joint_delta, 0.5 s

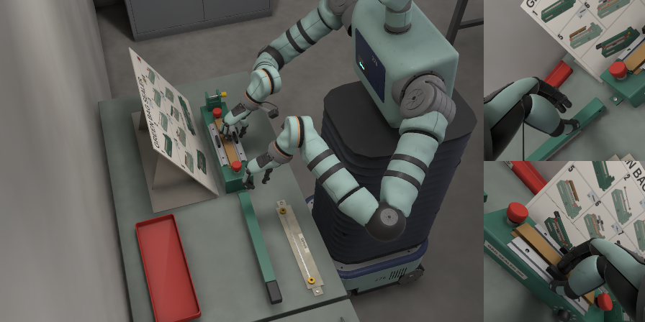R joints 52 21 -41 112 63 -132 107, 493 -36 84, 0 0 -100, 100 0 0, 22, tips 13 22 104, 18 56 105, 4 56 105. L joints 53 57 -37 126 79 -112 100, 490 185 133, 0 -1 -100, -100 0 0, 22, tips 13 -23 105, 18 -57 106, 4 -57 105. Torso joints 214. Base. Camera 743 1011 1245, -16 -62 -76, -96 28 -3

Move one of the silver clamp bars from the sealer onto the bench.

R500499499499498503499483t500509501i499490501m500491500 L500500500500500500500499t500500500i500500500m500500500 B500500500
